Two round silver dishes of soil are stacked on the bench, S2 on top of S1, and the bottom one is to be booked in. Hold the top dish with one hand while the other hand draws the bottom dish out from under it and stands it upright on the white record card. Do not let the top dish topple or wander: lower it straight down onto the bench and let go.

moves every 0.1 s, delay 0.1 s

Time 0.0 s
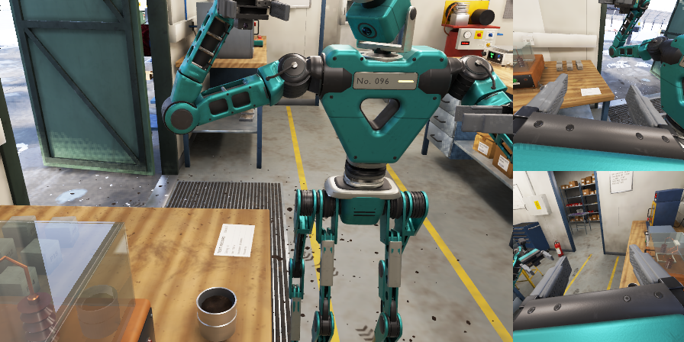C524 R502510455533507406406494467094e452572500 L587551423405507530531512594094e660593460

hold
R501500500
R504500498500498501500
R509501496500495503500
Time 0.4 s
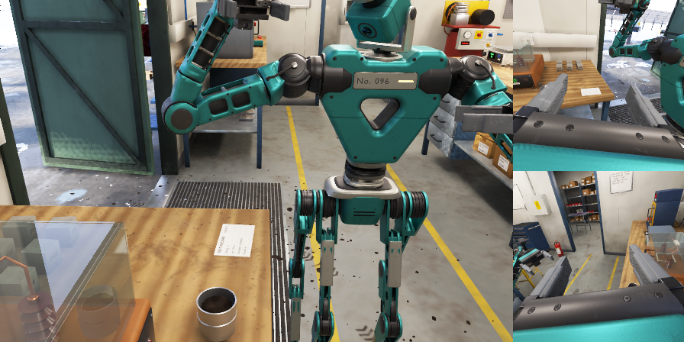C524 R502510455533507406406494467094e452572500 L587551423405507530531512594094e660593460

R514502494501491504500
R520503493501488505500
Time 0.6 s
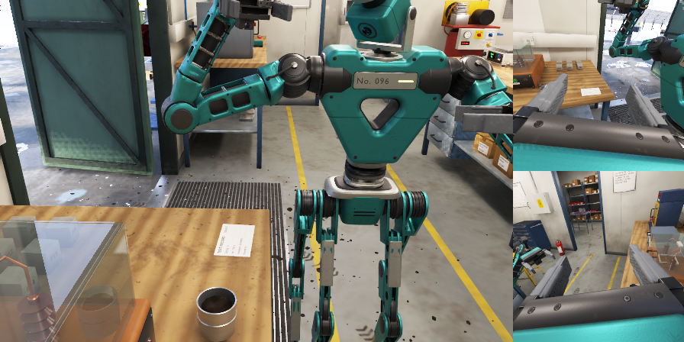C524 R504510454536508407407493463094e452572500 L587551423405507530531512594094e660593460

R525504491500485505500e500499501
R528504490500483505500e499499501
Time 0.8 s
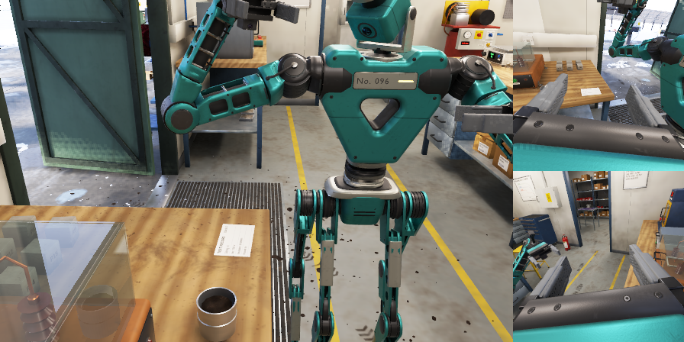C524 R508511453544510411411489455094e452572499 L587551423405507530531512594094e660593460

R531505490499480504500e500499500
R533505490498479502500e500500501
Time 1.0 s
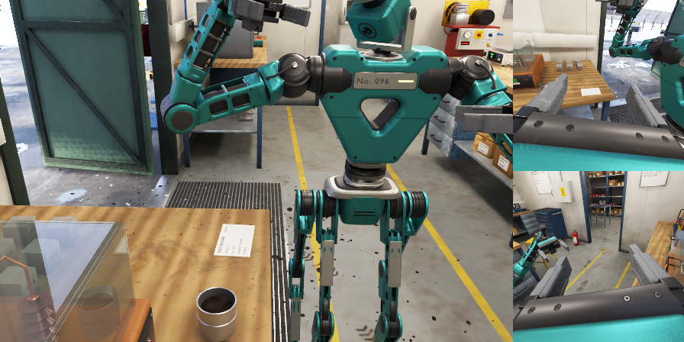C524 R514512451555512417418486444094e452571500 L587551423405507530531512594094e660593460

R533505489498478500500e500499500
R531504488498479497500e500499499
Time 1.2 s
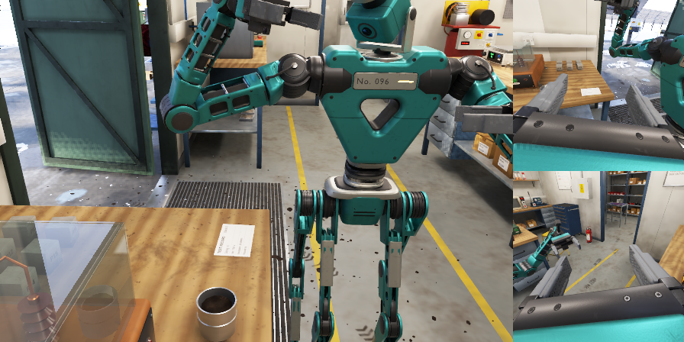C524 R522513449567512427429484432094e451571500 L587551423405507530531512594094e660593460

R527502485498481493500e499500500
R522502481498483489500e500500500
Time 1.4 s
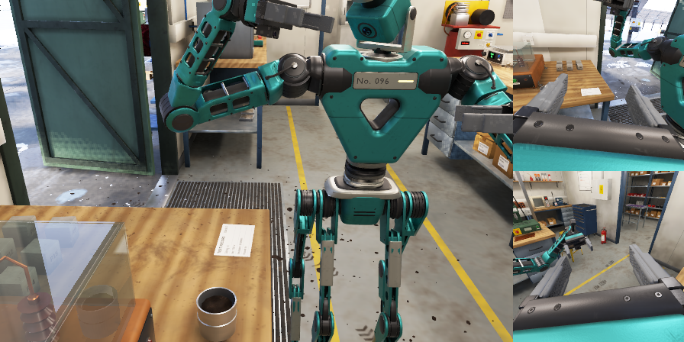C524 R529514446578510439440484421094e451571500 L587551423405507530531512594094e660593460

R516503475498488486500e500501500
R509506468499494484500e500500501
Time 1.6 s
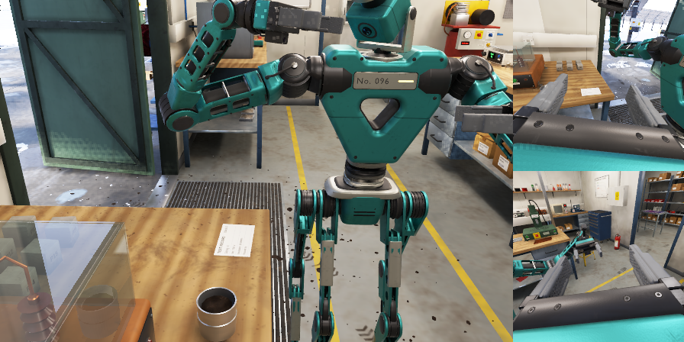C524 R533514444585505447448486416094e451570500 L587551423405507530531512594094e660593460

R502511460500499483500e500500501
R494518453502505483500e499499503
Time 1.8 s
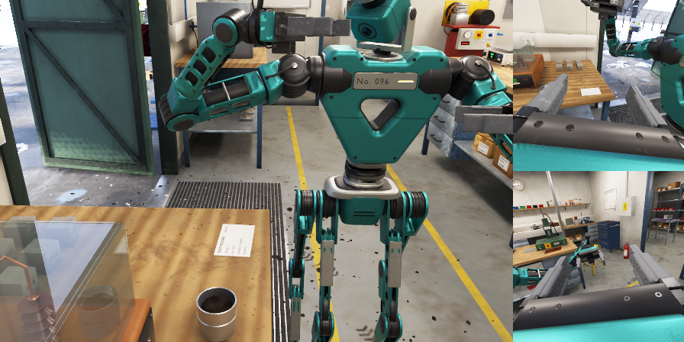C524 R537515436589492454454493412094e451570500 L587551423405507530531512594094e660593460

R485528447504512485500e498499505
R478540444506517488500e498499505
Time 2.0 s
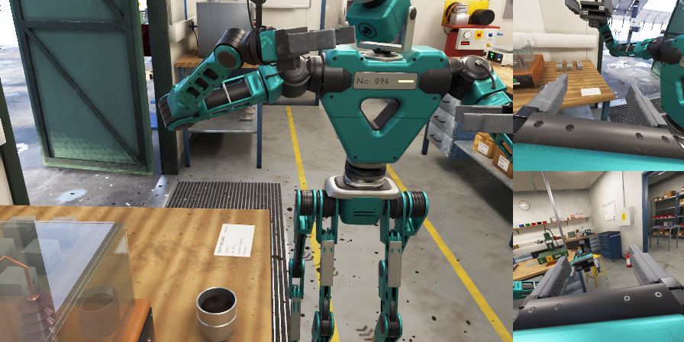C524 R536519425586481452451501413094e451570500 L587551423405507530531512594094e660593460

R471552444508521491500e499500504
R465564448510524496500e499499504
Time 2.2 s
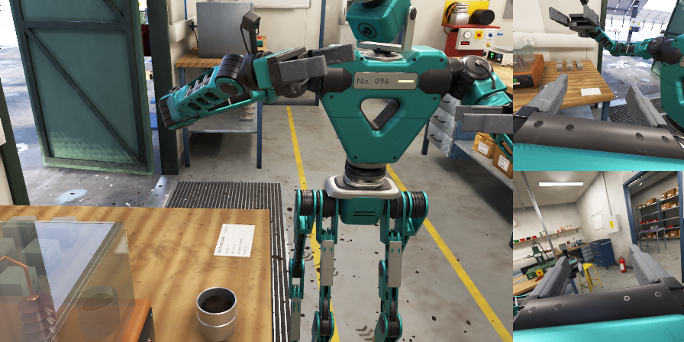C524 R532528413577476441441510420094e451570501 L587551423405507530531512594094e660593460

R461574455513526501500
R458580464514526505500
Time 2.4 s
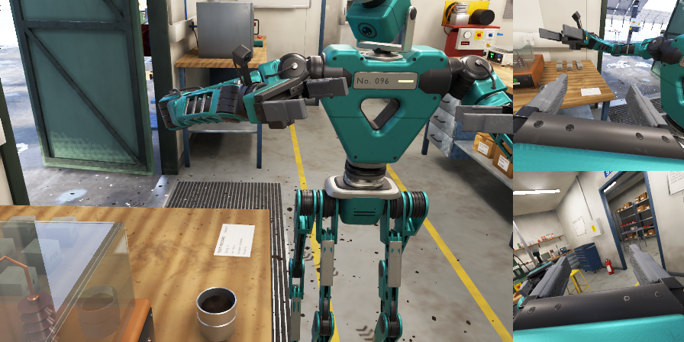C524 R525541401564478427429518432094e451571502 L587551423405507530531512594094e660593460

R457583475515524508500e499500504
R456583486516522510500e499499504
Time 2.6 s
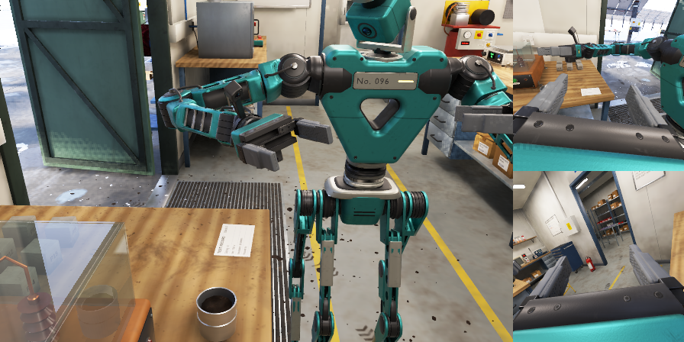C524 R516559392549489414416522450094e451570502 L587551423405507530531512594094e660593460

R458579496517520511500e499499504
R461571503516518512500e499499503
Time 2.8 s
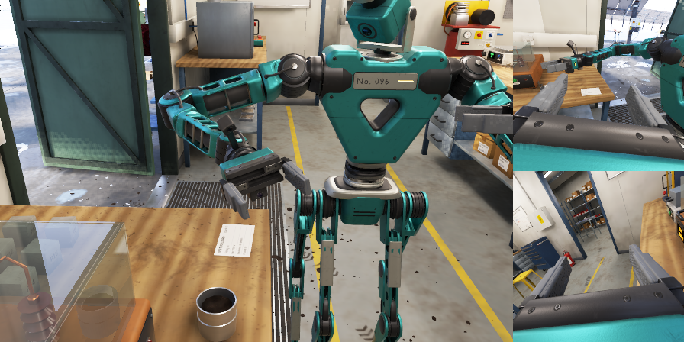C524 R506578388534503406408520467094e450570503 L587551423405507530531512594094e660593460

R465564509515515512500
R470552511513511511500
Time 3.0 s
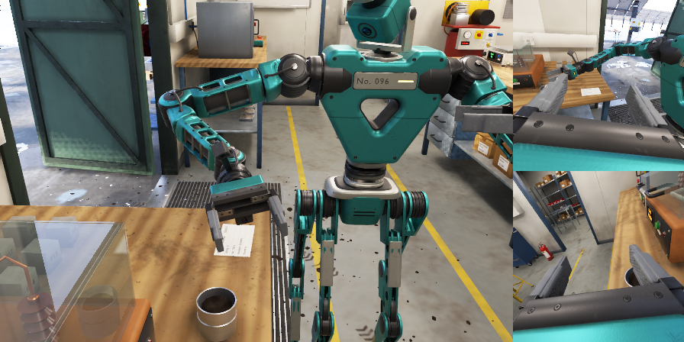C524 R498594388520517403403514483094e450570504 L587551423405507530531512594094e660593460

R476541512511508509500
R482529510508506506500
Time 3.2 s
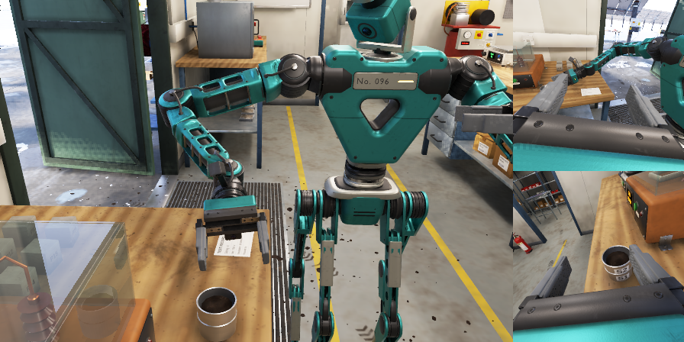C524 R491606390509528404401507492094e450570504 L587551423405507530531512594094e660593460

R490518507505504504500
R496507503
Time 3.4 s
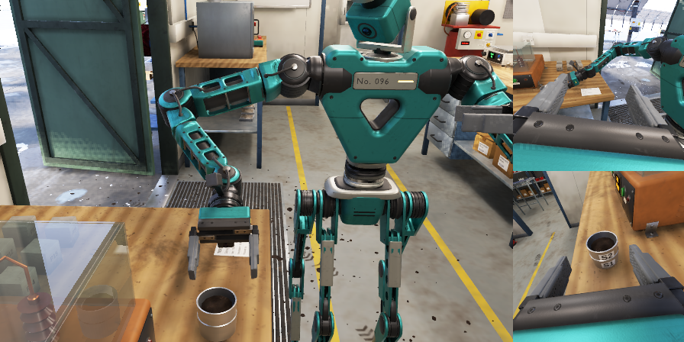C524 R487613393503534406400502497094e450570505 L587551423405507530531512594094e660593460

R500502501
hold
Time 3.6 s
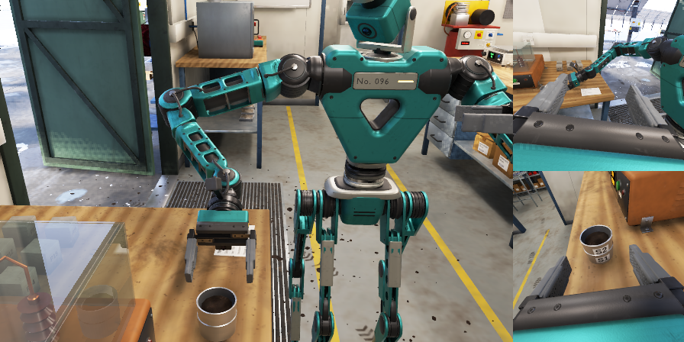C524 R485614393501535407400500499094e450570505 L587551423405507530531512594094e660593460

hold
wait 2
R500503495500500500486
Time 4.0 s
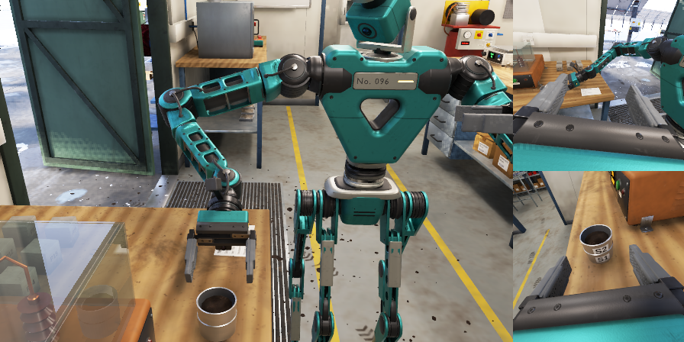C524 R485615394501535407400500499094e450570505 L587551423405507530531512594094e660593460

R500507489
R500513482
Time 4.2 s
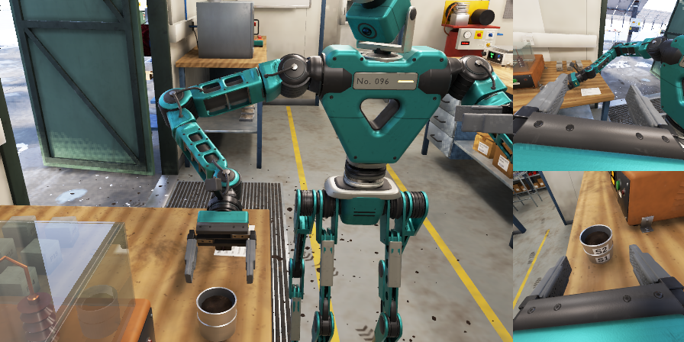C524 R486615393501535406400500499092e450571504 L587551423405507530531512594094e660593460

R501515477
R501514475
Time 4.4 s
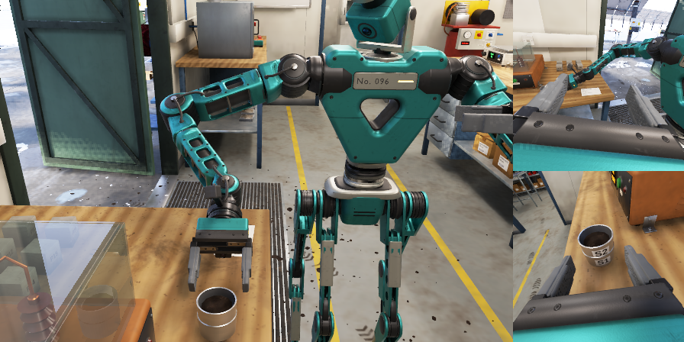C524 R486618389501536407400500499080e452574502 L587551423405507530531512594094e660593460

R500511476
R499508481
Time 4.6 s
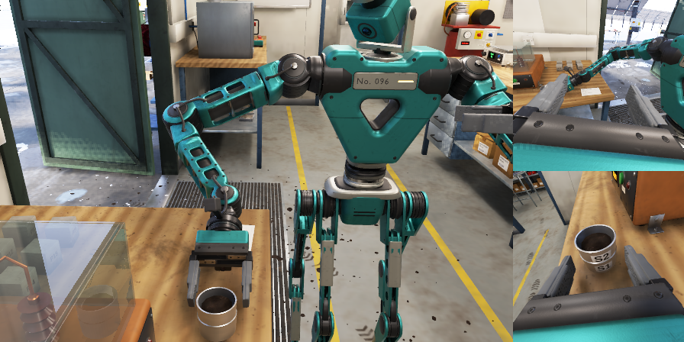C524 R486621383501535407400500499080e454578497 L587551423405507530531512594094e660593460

R500505487500500500476
R500502493
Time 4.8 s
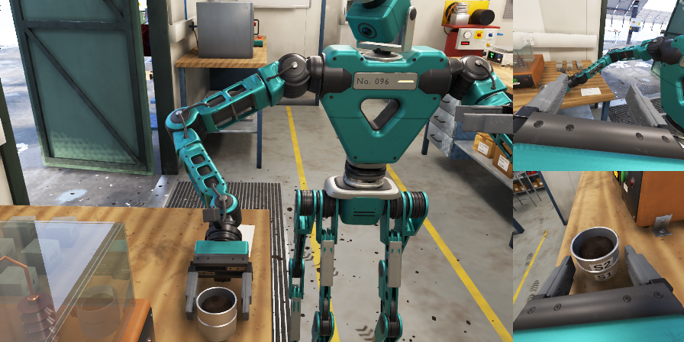C524 R486623379501535407400500499080e457580494 L587551423405507530531512594094e660593460

R500501497
hold
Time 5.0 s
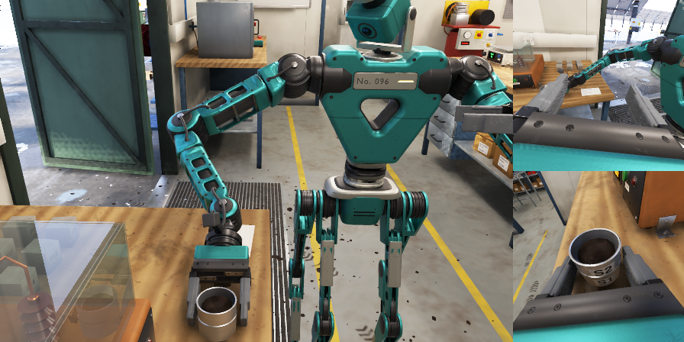C524 R486623377501535406400500499070e457581493 L587551423405507530531512594094e660593460

hold
hold
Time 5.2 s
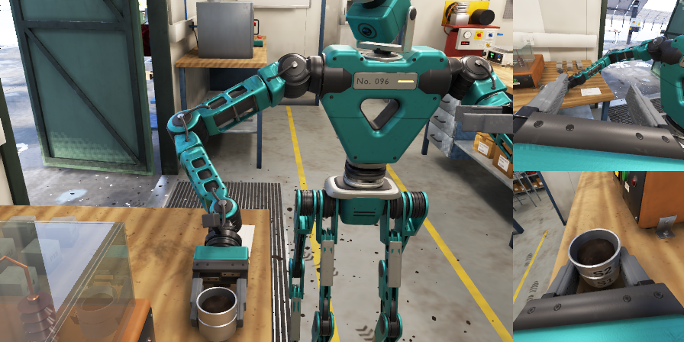C524 R486623377501535406400500499062e458581493 L587551423405507530531512594094e660593460

R500500500501500500492
hold
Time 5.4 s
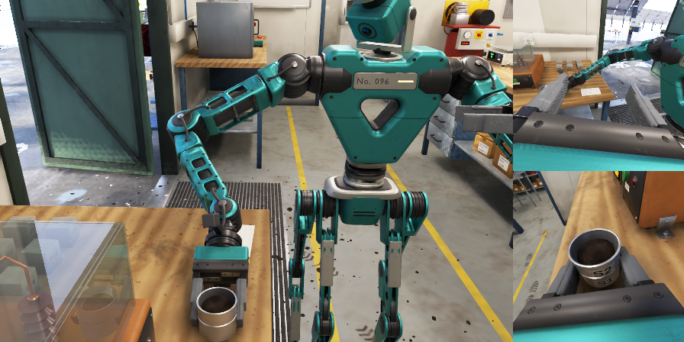C524 R486623377501536407400500499062e458581493 L587551423405507530531512594094e660593460

R500500500500500500500
hold
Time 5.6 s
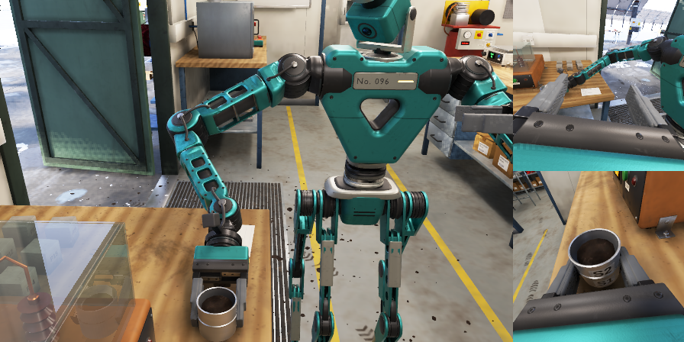C524 R486623377501536407400500499062e457581492 L587551423405507530531512594094e660593460

hold
R500497502 L492505500500498498500
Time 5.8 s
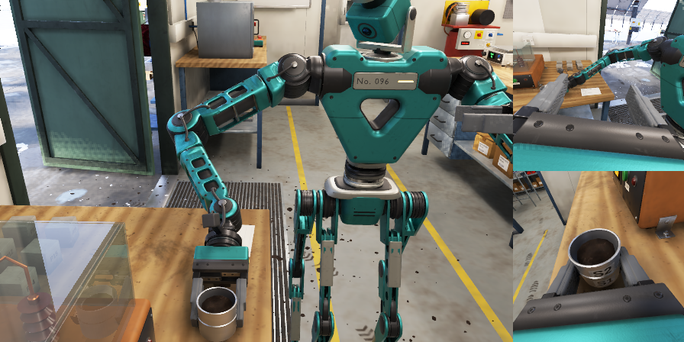C524 R486623377501536407400500499062e458581492 L587551423405507530531512594094e660593460

R501494505 L482510500501496496500
R503492511500499500500 L470517500501494494500
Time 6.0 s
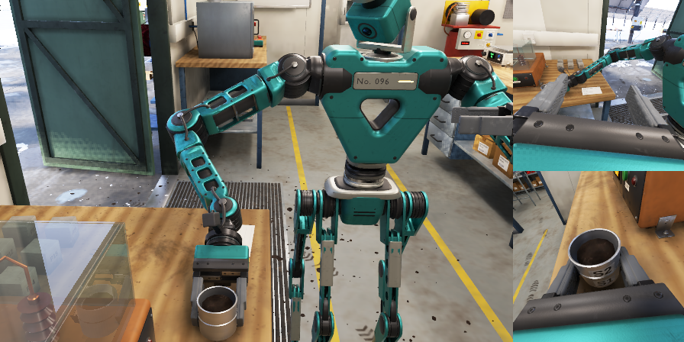C524 R486623377501536407400500499062e457581493 L585552423405509528529511595094e660593460

R506493518 L462523500501492492500
R508496524500497500500 L456526501501490490500
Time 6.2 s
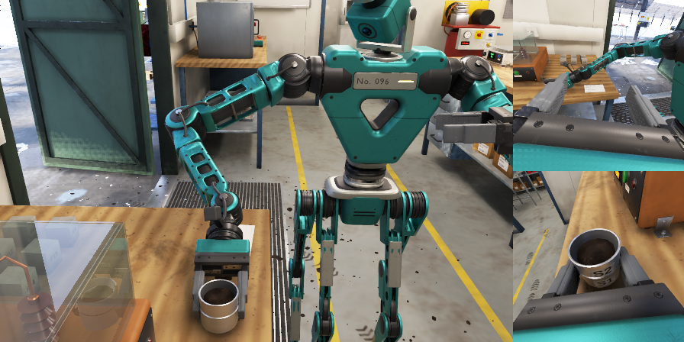C524 R487621380502536407400500498062e456579494 L577556422404514524525508596094e659594460

R508497526499496500500 L454527501501489490500
R508498527499495500500 L454528500501490490500
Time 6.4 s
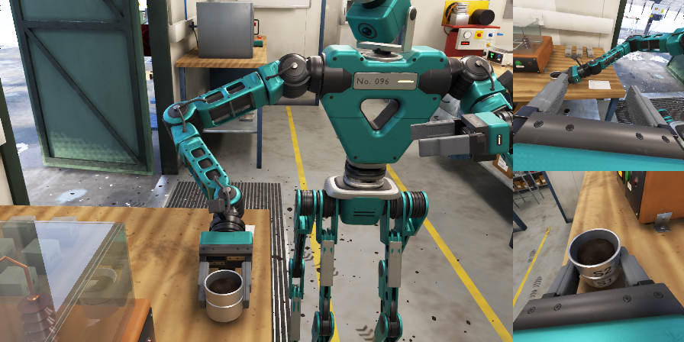C524 R489621386504536407400500496062e454577498 L567562422404521516518506598094e657595460

R509500527500493500500 L454528500502490490500
R510500527500492500500 L454528500501489490500e477501496
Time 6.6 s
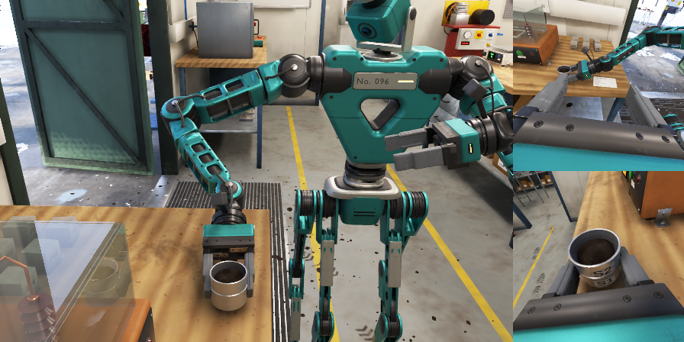C524 R490620392508536407400500492062e452575502 L557569422404528510511503599094e653595459

R510500527500492500500 L454528500501489489500
R510499527500492500500 L454528500502489489500
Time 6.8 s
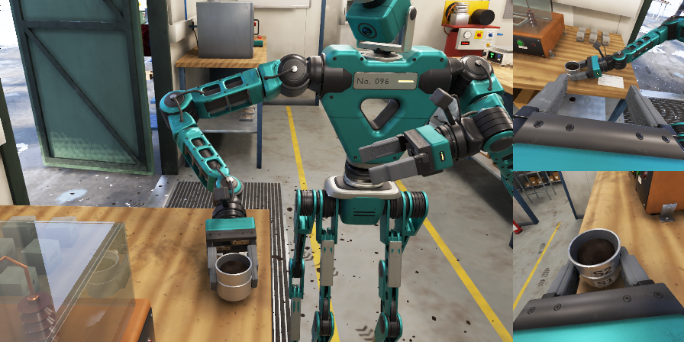C524 R492620398513536408401500486062e450572506 L547575422406535503503502600094e649596458

R510500527500493500500 L455528500501489490500
R510500526500494500500 L455528500501489490500
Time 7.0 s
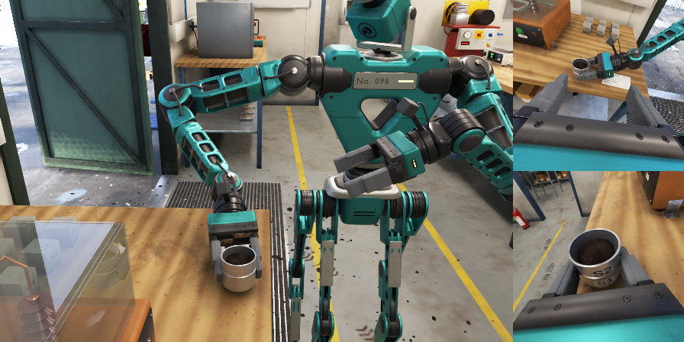C524 R494620404519536409402500480062e449569510 L537581422410542496495500600094e643595457

R508500523500495499500 L455527500501489490500
R506503518500497499500 L456526500501490490500
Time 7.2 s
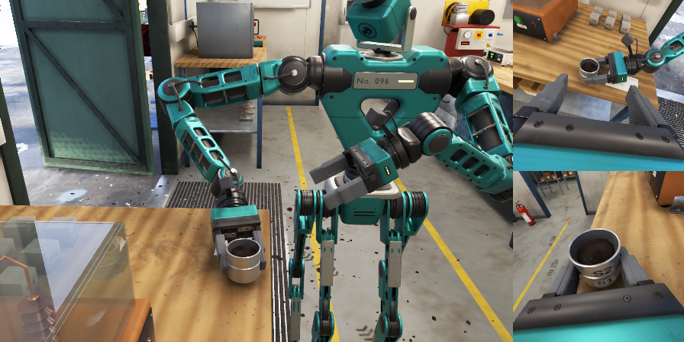C524 R496620410523536409403500476062e448565513 L527587421414549489487500599094e636594456

R505505513500498500500 L460525500502490490500
R502507507 L469519500501492492500
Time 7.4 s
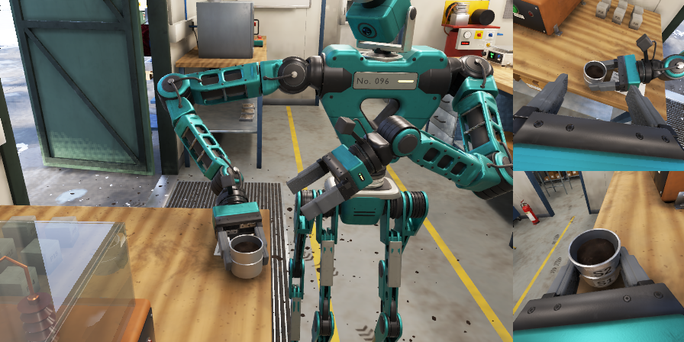C524 R497621414525536410403500474062e447563514 L517593421418556484480500598094e627592455

R501506502 L480513500500495495500
R500504500 L490506499500497498500
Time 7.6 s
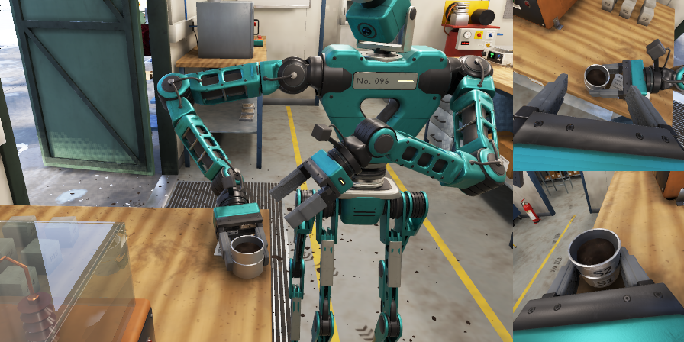C524 R497623415525536410404500473062e447563515 L511596421422560480475500597094e620590455

R500501500
hold
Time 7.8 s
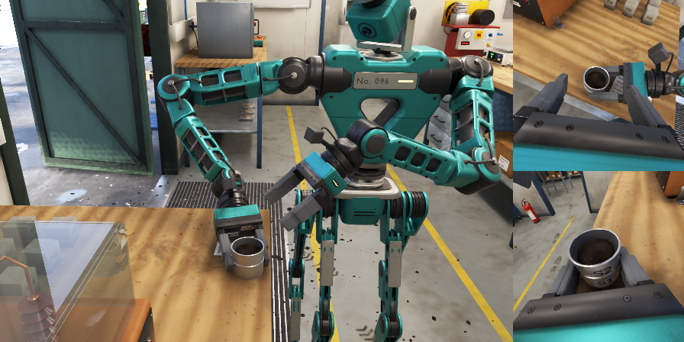C524 R498623415525536410404500473062e447564515 L509597421423561479474500596094e617590456

hold
L496507499500500500479
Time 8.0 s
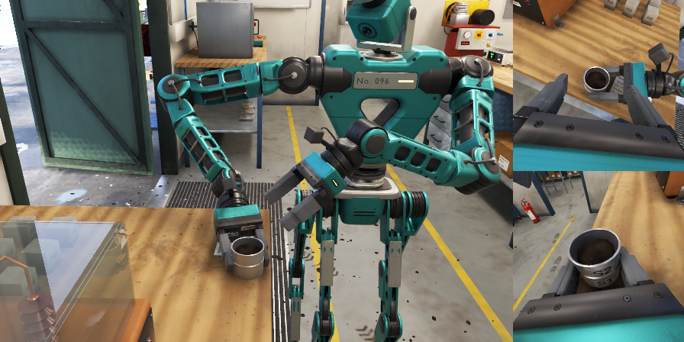C524 R498624415525536410404500473062e447564515 L509597421423561479474500596094e617590456

L491514498
L484522497e485505508
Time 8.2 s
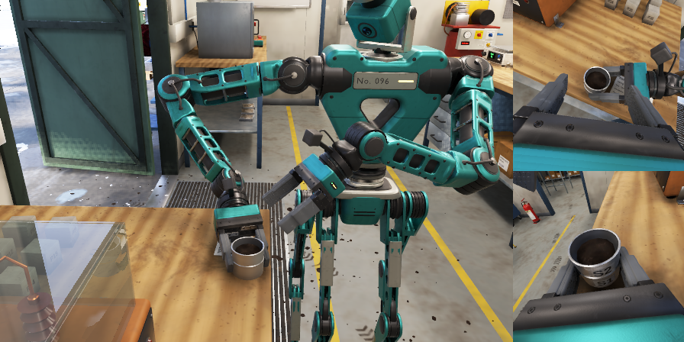C524 R498623415525536410404500473062e447564515 L508599421423561479474500596094e616590456

L479526495e480504510
L477527495e479498508
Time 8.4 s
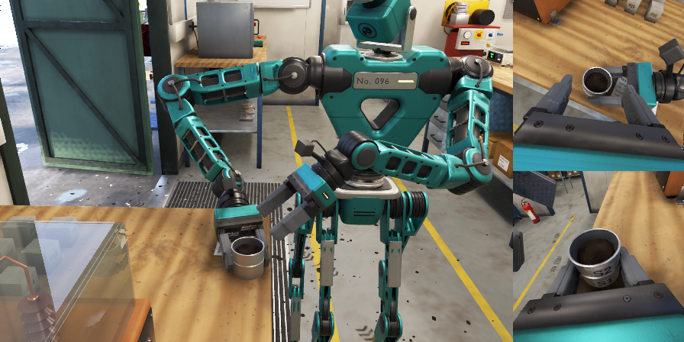C524 R498624415525536410404500473062e447564515 L504605420423561479474500596076e613591457

L477524495500500500500e481490503
L482517495e483489501
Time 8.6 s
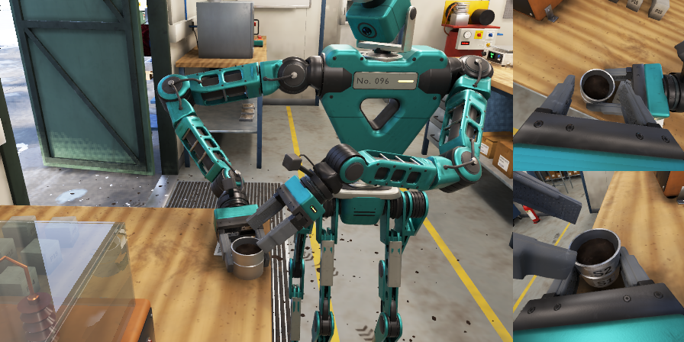C524 R498623415525536410404500473062e447564515 L499611418423561479474500597073e609590459

L487511496500500500483
L493505498
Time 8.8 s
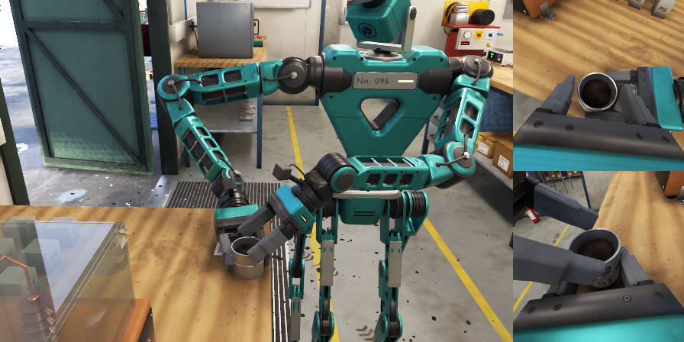C524 R498623415525536410404500473062e447564515 L495614417423561479474500596073e605588459

L497502499e498496499
hold
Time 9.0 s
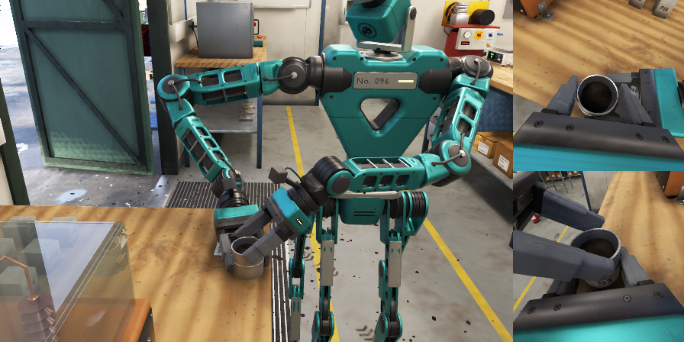C524 R498623415525536410404500473062e447564515 L494615417423561479474500597063e603587460

L500500500
hold
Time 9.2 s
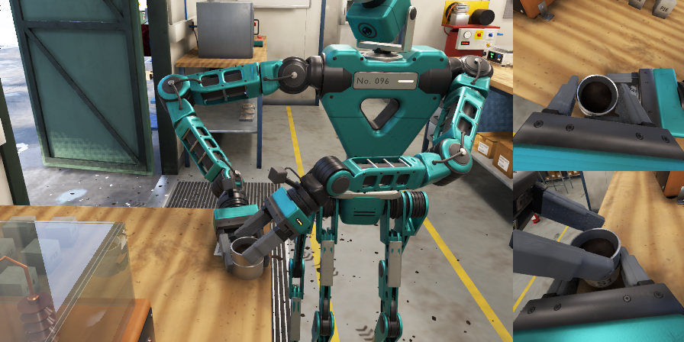C524 R498624415525536410404500473062e447564515 L494615417423561479474500597063e603586459

L500500500500500500490
hold
hold
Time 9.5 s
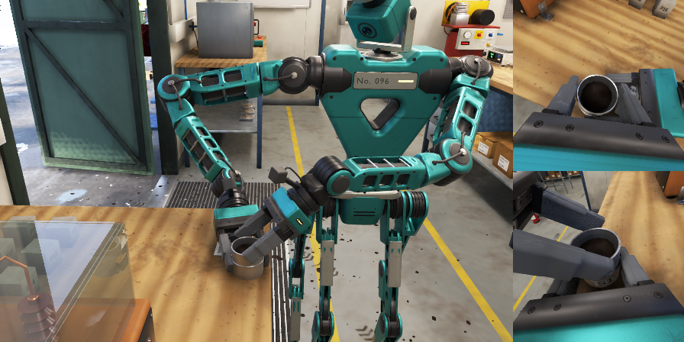C524 R498624415525536410404500473062e447564515 L494615417423561479474500597063e603586459

L500499500
L500498500
L499497500
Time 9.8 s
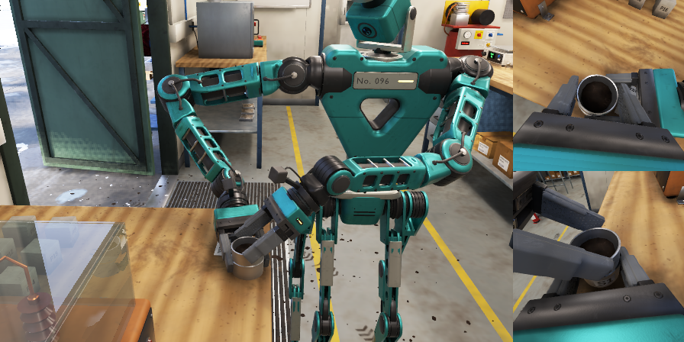C524 R498623415525536410404500473062e447564515 L494615417423561479474500597062e603586459

L499496500
hold
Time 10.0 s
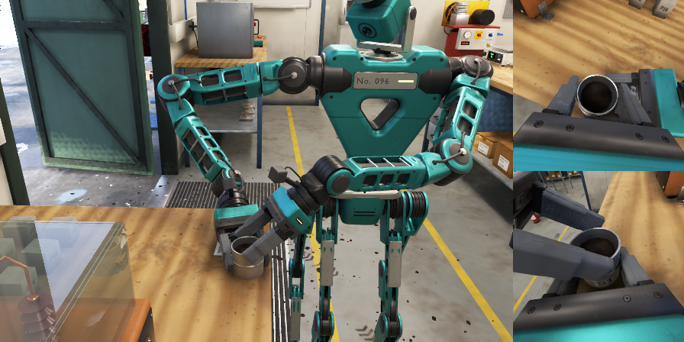C524 R498623415525536410404500473062e447564515 L494614417424561479474500597062e603586459

hold
L500497500
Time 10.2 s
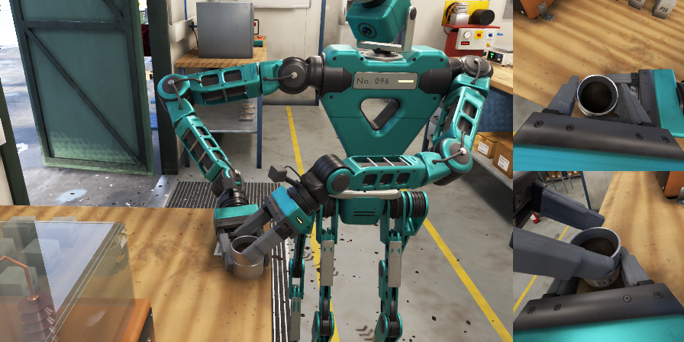C524 R498623415525536410404500473062e447564515 L494614417424561479474500597062e603586459

hold
hold
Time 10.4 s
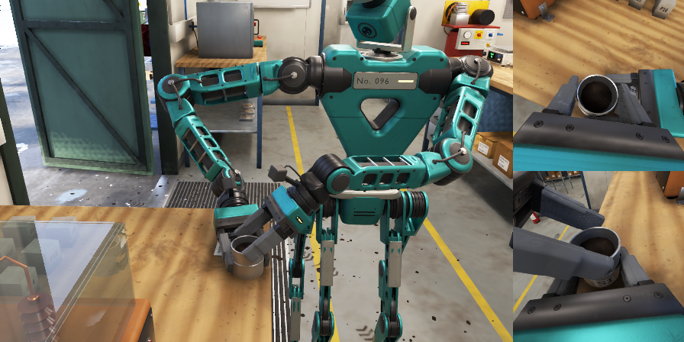C524 R498623415525536410404500473062e447564515 L494614417424561479474500597062e603586459

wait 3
L500497500
hold
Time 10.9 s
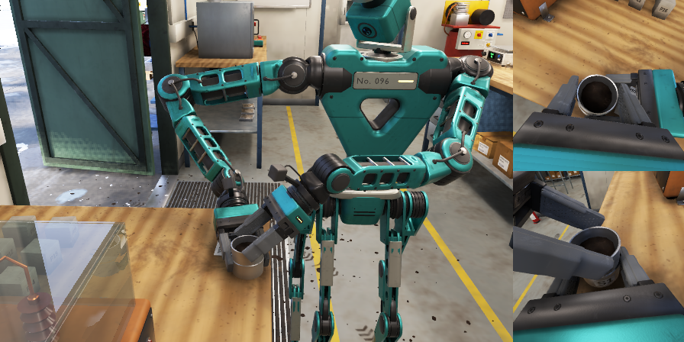C524 R498623415525536410404500473062e447564515 L494614417424561479474500597062e603586459

hold
hold
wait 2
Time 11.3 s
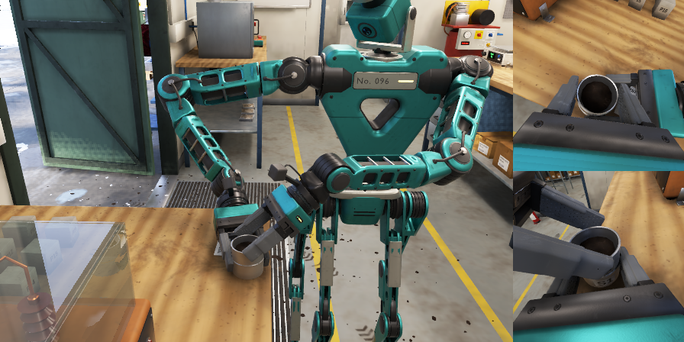C524 R498623415525536410404500473062e447564515 L494613417424561479474500597062e603586459

hold
L500497500
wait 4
L500497501
